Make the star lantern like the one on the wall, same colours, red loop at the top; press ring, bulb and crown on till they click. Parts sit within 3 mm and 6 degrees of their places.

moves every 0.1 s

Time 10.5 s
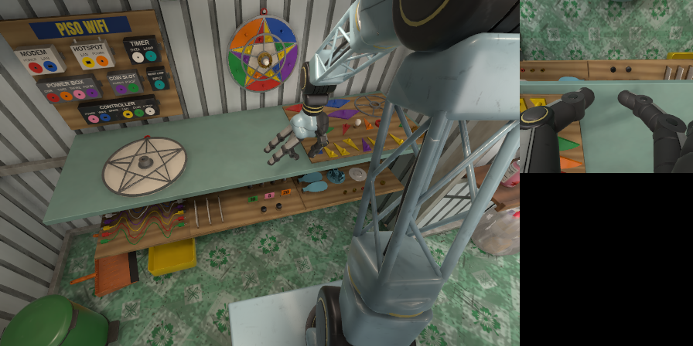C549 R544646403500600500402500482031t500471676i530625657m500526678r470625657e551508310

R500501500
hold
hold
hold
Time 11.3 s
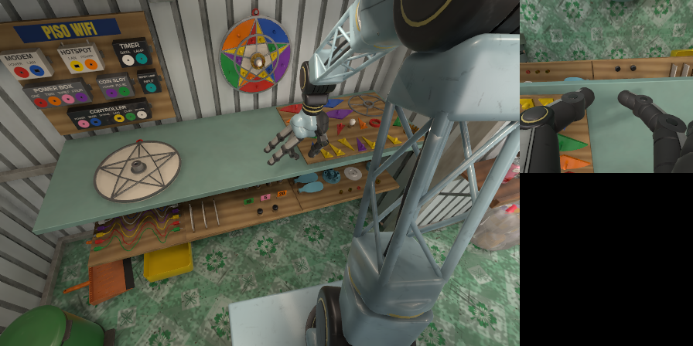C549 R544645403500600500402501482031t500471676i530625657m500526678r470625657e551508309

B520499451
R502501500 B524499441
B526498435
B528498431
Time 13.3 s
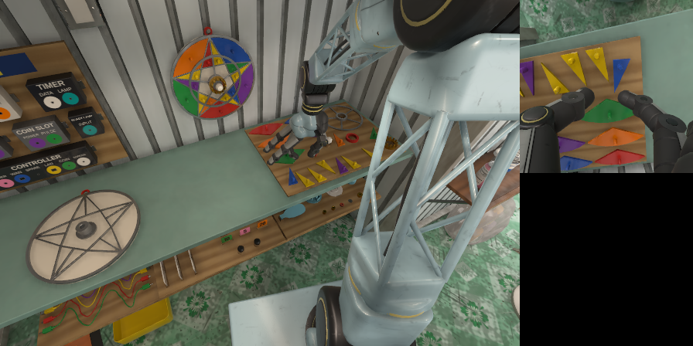C549 R543646403500600500402500481031t500471676i530625657m500526678r470625657e553508308

B524501570
B522501565
B519501558
B516501548
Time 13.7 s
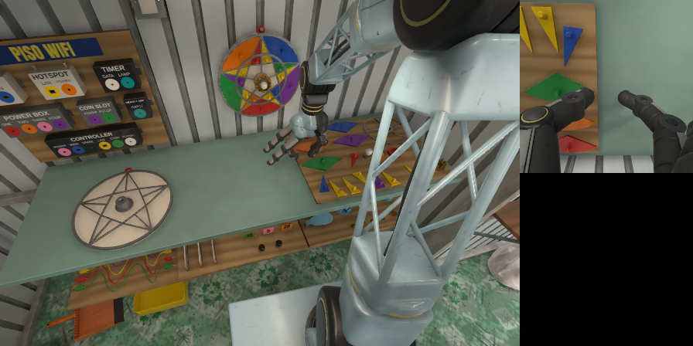C549 R543646403500600500402500481031t500471676i530625657m500526678r470625657e551508310

B512501535
R501500500 B508500521
hold
R502500500500501500500
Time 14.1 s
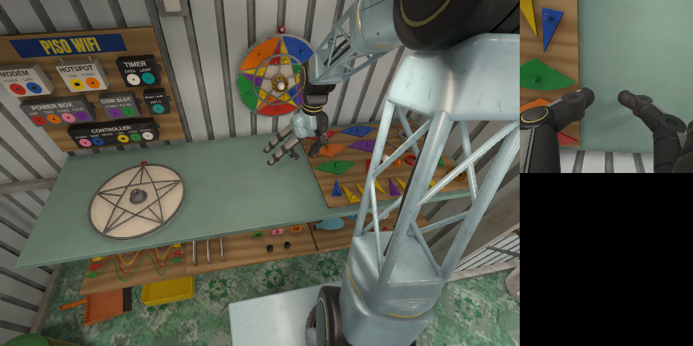C549 R544646403500600500402500481031t500471676i530625657m500526678r470625657e551508310

hold
hold
R501500501 B500500500
R505500505
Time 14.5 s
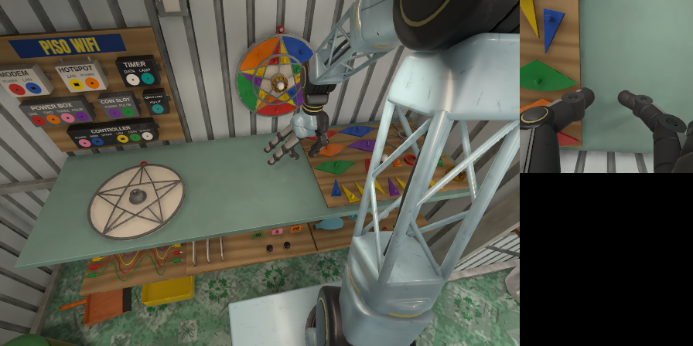C549 R544646403500600500402500482031t500471676i530625657m500526678r470625657e551508310

R510501511
R518502521500501500500
R525503530500502500500
R531504536500507500500
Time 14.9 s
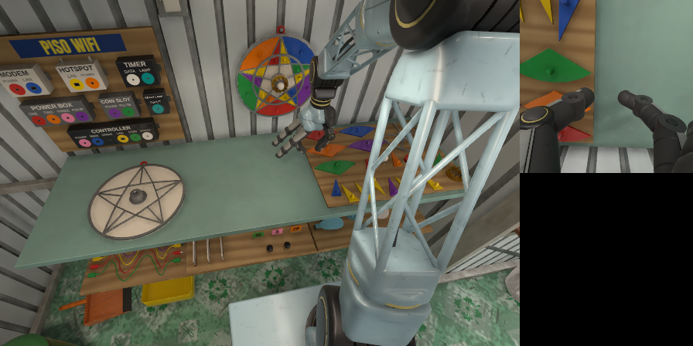C549 R553647413500600499401500484031t500471676i530625657m500526678r470625657e554511317

R533504539500512500500
R534504540501514500500
R534505540501513500500
R532504537501509500500
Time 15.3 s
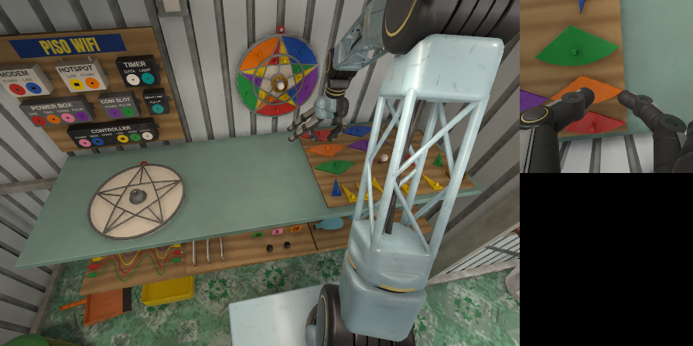C549 R568648431500600499400500504031t500471676i530625657m500526678r470625657e558518331

R528503533
R521502524
R513501516
R506500508
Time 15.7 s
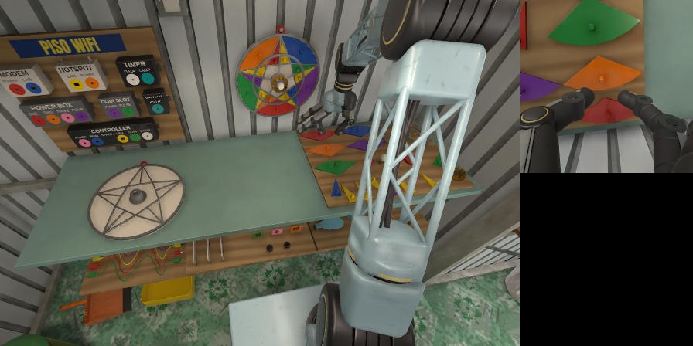C549 R576649440500600500400500505031t500471676i530625657m500526678r470625657e563524339

R502500502
hold
hold
R500505501
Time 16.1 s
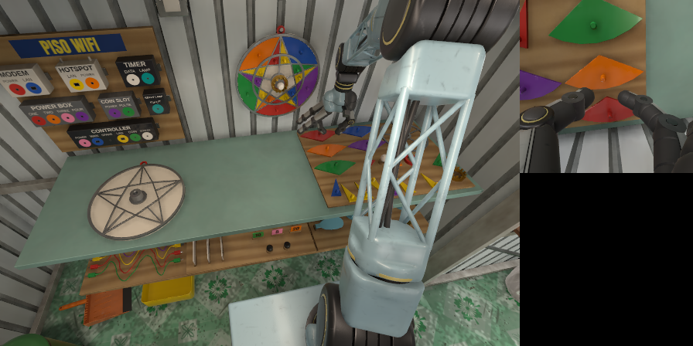C549 R576649440500600500400500505031t500471676i530625657m500526678r470625657e563524340

R501512502500501500500
R503520503
R504524503
R503522503
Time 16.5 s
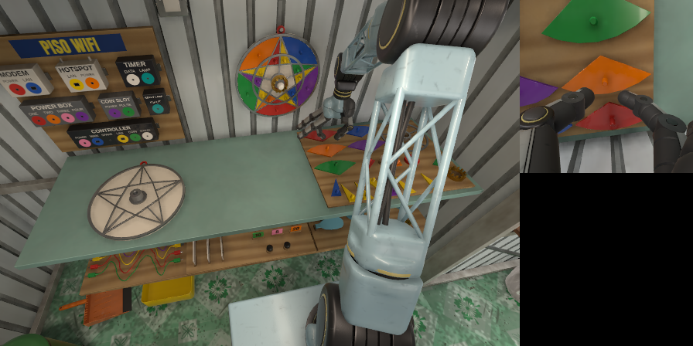C549 R577658441500600500400500506031t500471676i530625657m500526678r470625657e564527344

R502515502
R501507501
hold
hold
hold
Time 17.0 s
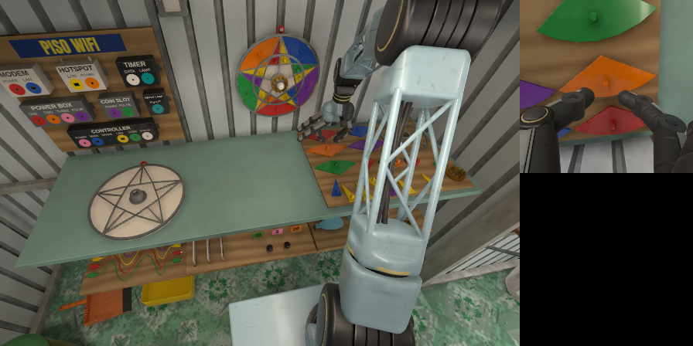C549 R577661442500600500400500506031t500471676i530625657m500526678r470625657e564529346

R500507499t500504500m500496500
R500515499t500505500m500495500
R500519500t500505500m500495500
R500518500t500505500m500495500
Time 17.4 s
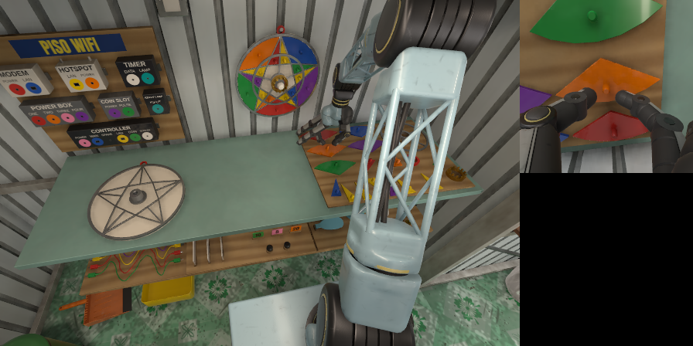C549 R577666442500600500400500506023t500475676i530625657m500522678r470625657e565531348

R500514499t500505500m500495500
R500509500t500505500m500495500
R500503500t500505500m500495500
Rt500505500m500495500
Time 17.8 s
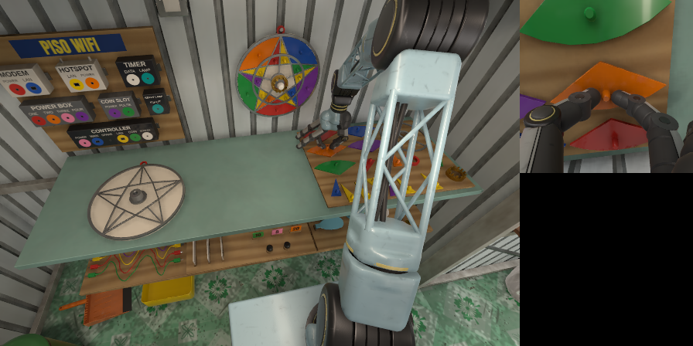C549 R577670442500600500400500506012t500481676i530625657m500516678r470625657e565532350

Rt500505500m500495500
Rt500501500m500499500
Rt500505498i500498502m500491496r500498502
Rt500511495i500493506m500482491r500493506
Rt500515493m500476488
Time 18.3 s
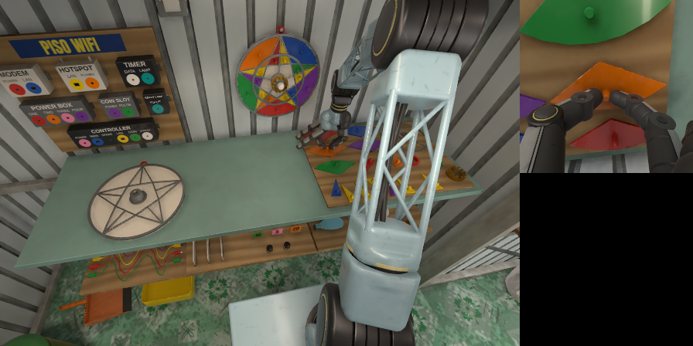C549 R577670442500600500400500506007t500483676i530622659m500514678r470622659e565532350

Ri500492506r500492506
R500498500i500492506r500492506
R500490500i500492506r500492506
R499480500i500492505r500492505
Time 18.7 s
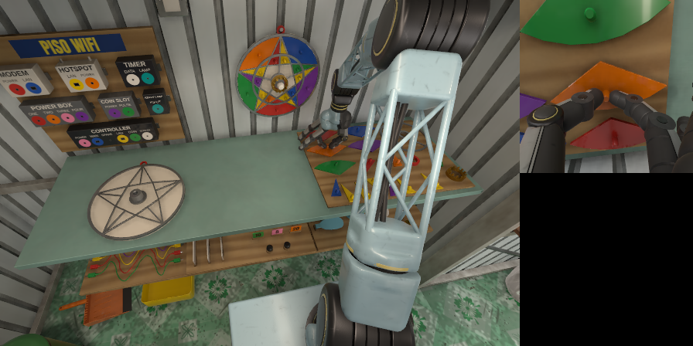C549 R577669442500600500400500506006t500484675i530613667m500513678r470613667e565532349

R493468498i500492505r500492505
R484462496500499500500i500492505r500492505
R467467493i500492505r500492505
R453480490500498500500i500492504r500492504
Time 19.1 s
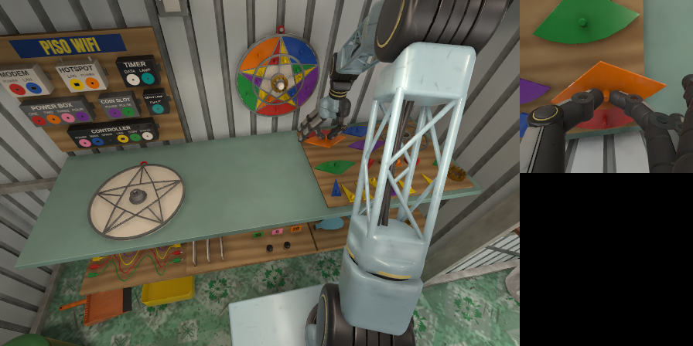C549 R570655440500600501400500505006t500484675i530603673m500513678r470603673e561525342

R445492489500497500500
R445496489500496500500
R445499489500495500500t500514494i500496501r500496501
R444500488500494501500
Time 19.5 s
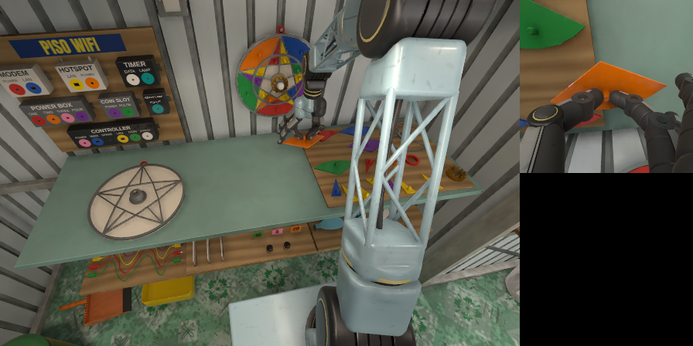C549 R546652435500600501400500499006t500484675i530596675m500513678r470596675e552522337

R444500488500494501500
R445500488500494501500e479497495
R444500488500493501500
R444499488501493501500
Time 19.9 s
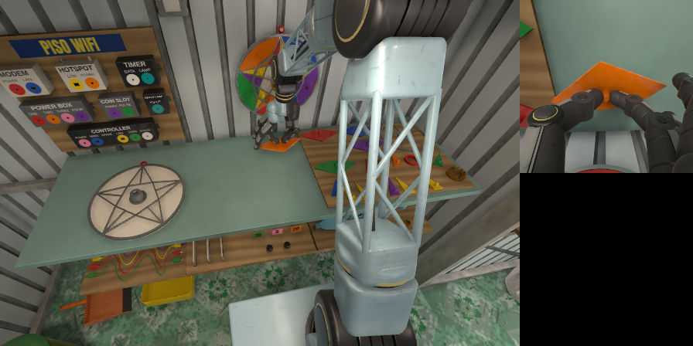C549 R522653430499600501401499490006t500484675i530594676m500513678r470594676e544520335

R445499489501494501500
R445499488501494501500
R444500488500493501500
R444500488500493501500
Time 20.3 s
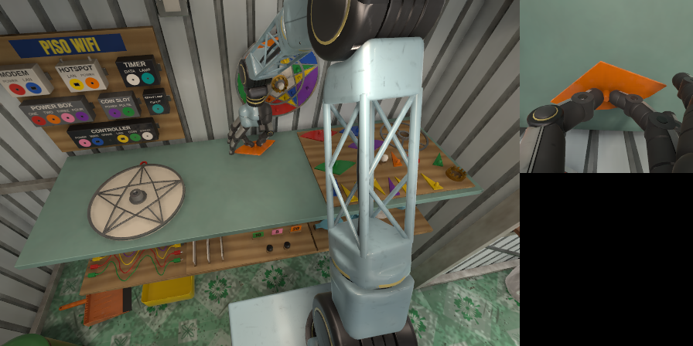C549 R498653425498600502402499480005t500484675i530594676m500513678r470594676e536520334

R445500489501494501500
R445499488501494501500
R445500488501493501500
R444500489501493501500
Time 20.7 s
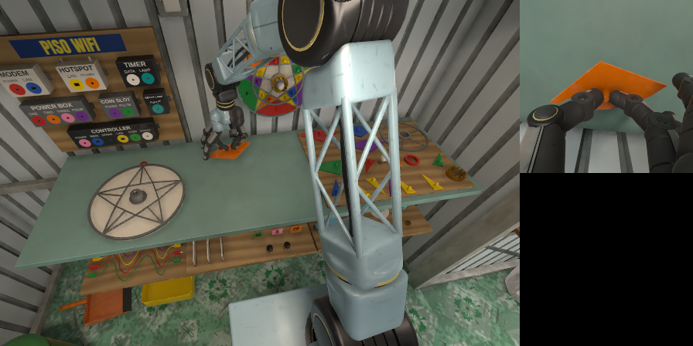C549 R474653420497600503404498471006t500484675i530594676m500513678r470594676e527522335

R444500488501493501500
R445500488501494501500
R445500489501494501500
R444499489501493501500
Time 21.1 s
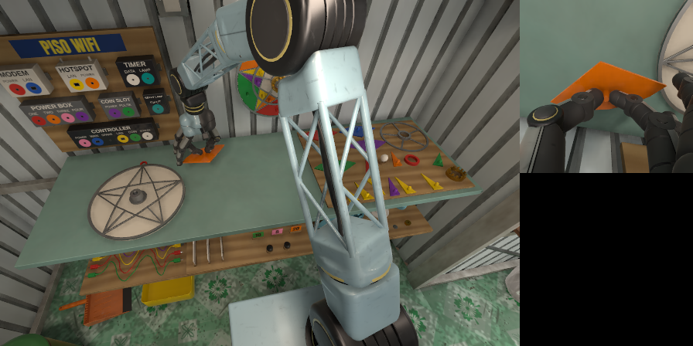C549 R450653416496600504408498462006t500484675i530594676m500513678r470594676e517526336

R444500488501493501500
R445500488501494501500
R445500488501494501500
R445499488501493501500e468515500
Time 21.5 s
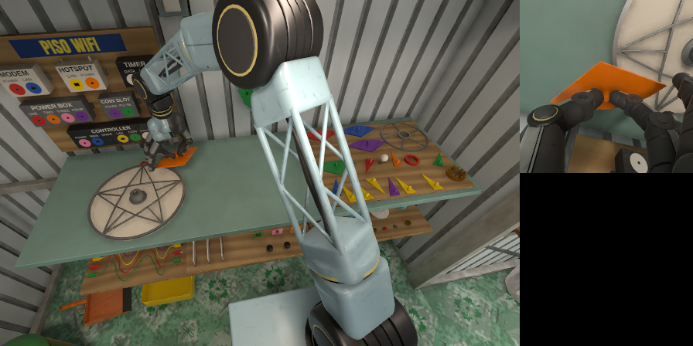C549 R425653411495600505412498453005t500484675i530594676m500513678r470594676e506532338

R445500488501493500500e467517500
R444500488502494500500
R445500489501495501500e472521505
R445500488501496501500e475525511
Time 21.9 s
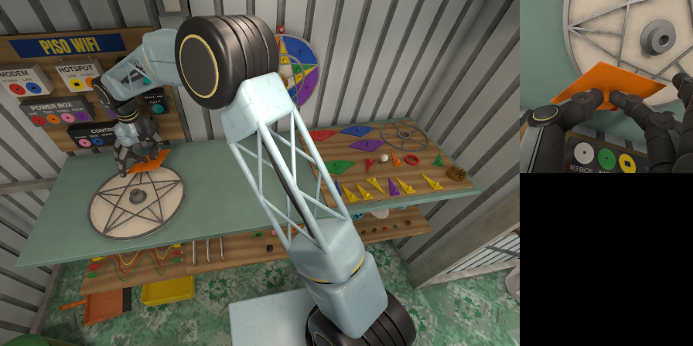C549 R401652405495600506417499445005t500484675i530594676m500513678r470594676e492540339

R445501489501497501500e478530517
R445503489501498501500e478536520
R450510490e478540521
R458518492e480540519
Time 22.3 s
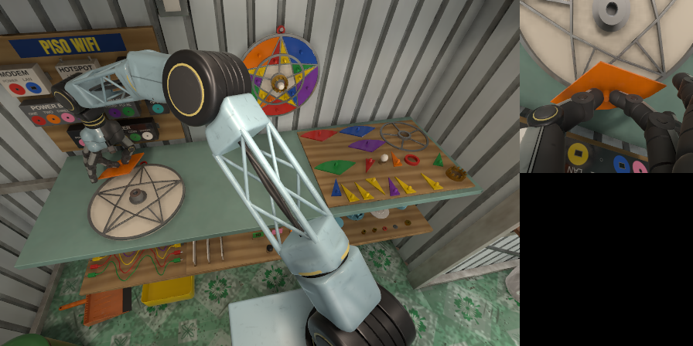C549 R378654401495600506418500442005t500484675i530594676m500513678r470594676e482555347

R475522495e487528513
R491520498
R500511499
hold
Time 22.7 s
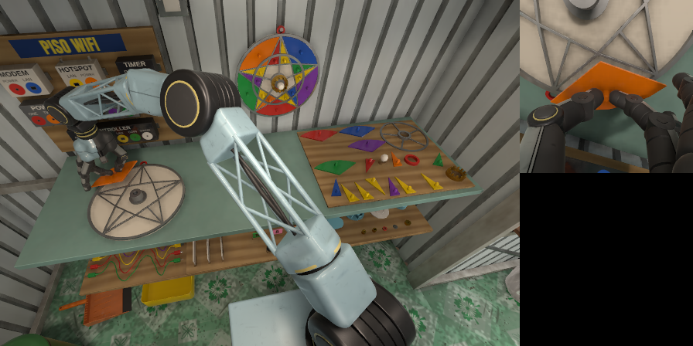C549 R371663399494600507418499442005t500484675i530594676m500513678r470594676e478564350

R501500500
hold
hold
hold
Re503504506
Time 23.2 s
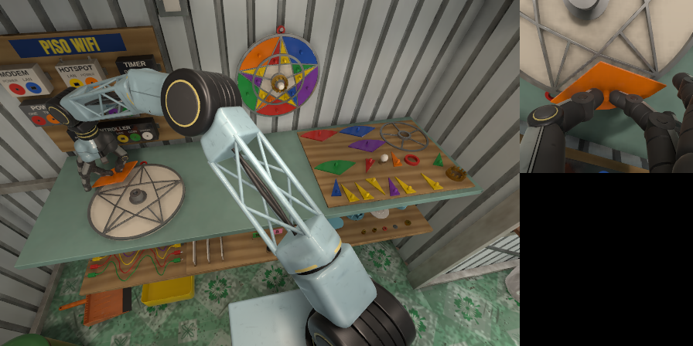C549 R371663399494600507418499442005t500484675i530594676m500513678r470594676e478563351

Re506507511
Re506507510
R501501501
R500506502
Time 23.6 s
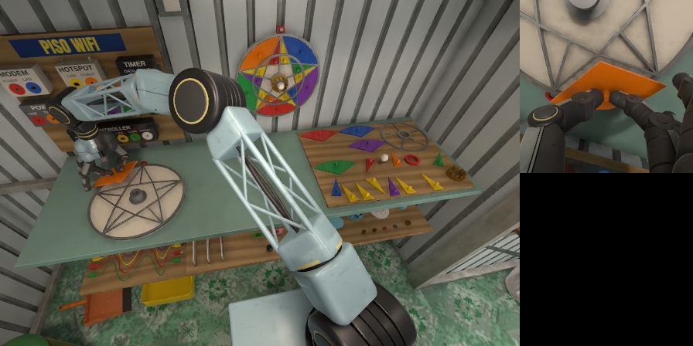C549 R371663399494600507418499442005t500484675i530594676m500513678r470594676e480566354

R501510504
R501511503499500500500
R501510502
R500508501
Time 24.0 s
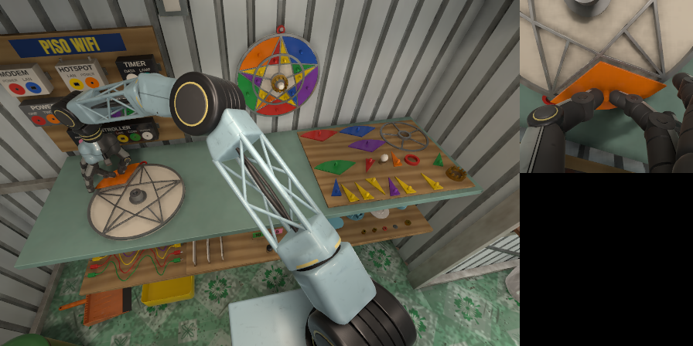C549 R372667401494600506418498442005t500484675i530594676m500513678r470594676e480568355

R500506500
R501504500
R501503499
R501502499
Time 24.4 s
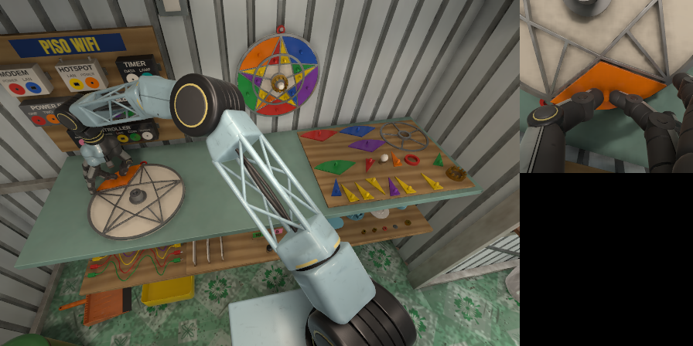C549 R372670401494600506418499442005t500484675i530594676m500513678r470594676e479569356

R501501499
R500501500498500498500
R499502501496500496500
R498504502496500496500
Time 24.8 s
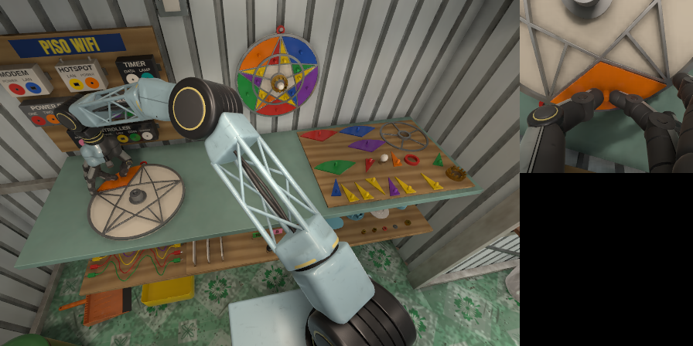C549 R372670401497600503418499442005t500484675i530594676m500513678r470594676e477572356

R499503501497500497500
R500501501498500498500
hold
hold
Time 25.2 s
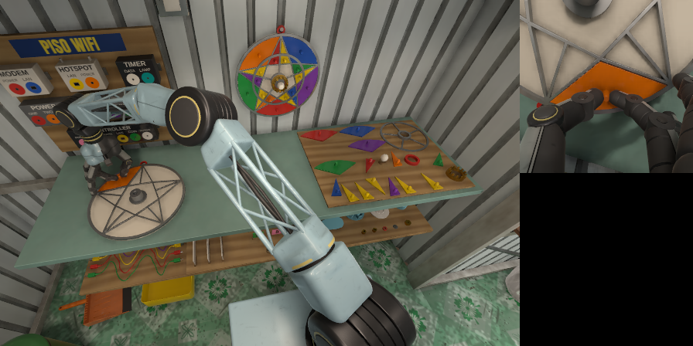C549 R372671401500600500418500442006t500484675i530594676m500513678r470594676e475576356

hold
R500500500t500509497m500486495
Rt500502499m500498499
Rt500499500m500501500
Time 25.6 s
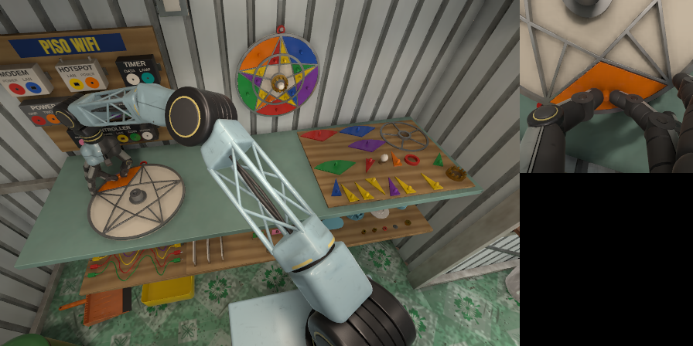C549 R371671401500600500418500442008t500483676i530594676m500515678r470594676e475576356

hold
R500499500t500499500
R500498500t500499500m500500499
R500497500t500496500i500504498m500504500r500504498
R500496500t500491500i500516492m500509500r500516492
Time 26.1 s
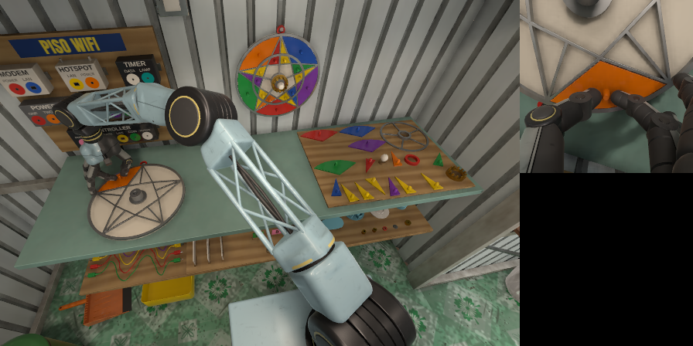C549 R371671401500600500418500442013t500480676i530596675m500517678r470596675e475576356

R501489500t500490500i500520489m500511500r500520489
R502480500t500493500i500516490m500507500r500516490
R508467499i500515489r500515489
R517460498
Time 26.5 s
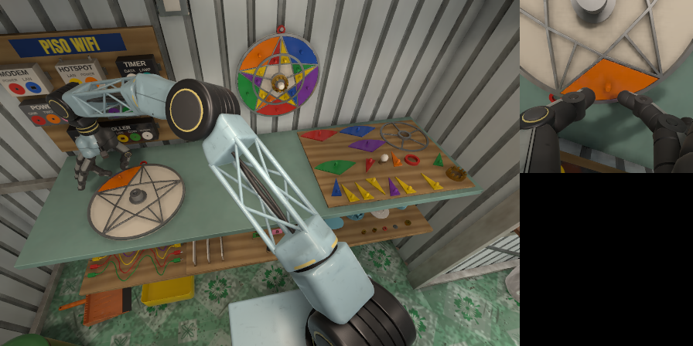C549 R374660401500600500418500442030t500472676i530618662m500526678r470618662e477571355

R534466496
R549479494i500505497r500505497
R558490494
R560496493500501500500
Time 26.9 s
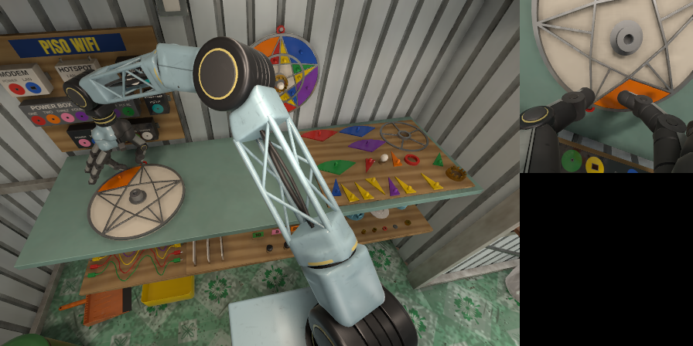C549 R394652398499600501418500442030t500472676i530624657m500526678r470624657e494553354

R560500493
R560500494499501499500e545470495
R559500494499502499500e544473494
R559500494
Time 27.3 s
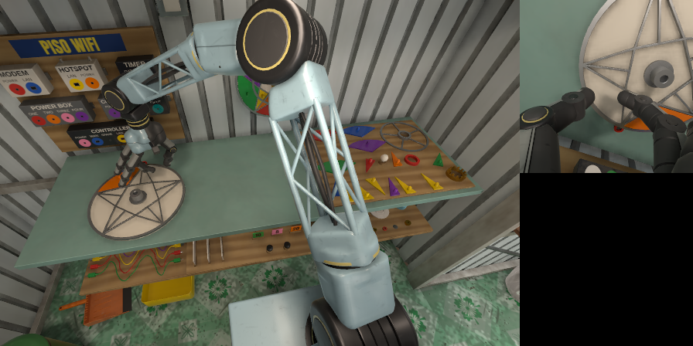C549 R420653396500600501417500444030t500472676i530624657m500526678r470624657e514539351

R560499493499501499500
R560499494499501499500
R559500494499502500500
R559500494
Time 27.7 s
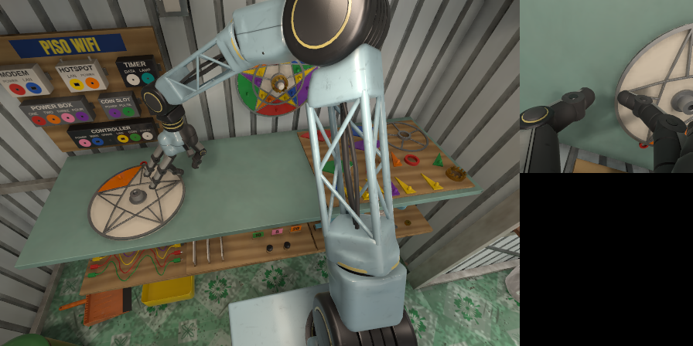C549 R446653393499600501416500446030t500472676i530624657m500526678r470624657e531527343

R560500494499501499500
R559500494499502499500
R558500494
R559499494
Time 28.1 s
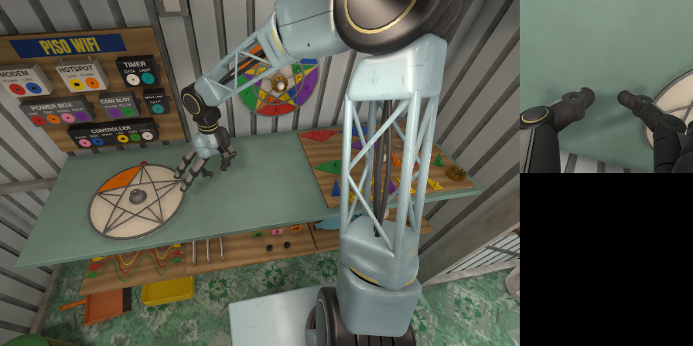C549 R471653390499600500415500448030t500472676i530624657m500526678r470624657e545519332

R559500494500501499500
R559500494500502499500
R559500494499502499500e515486469
R559500493499502499500e505486466
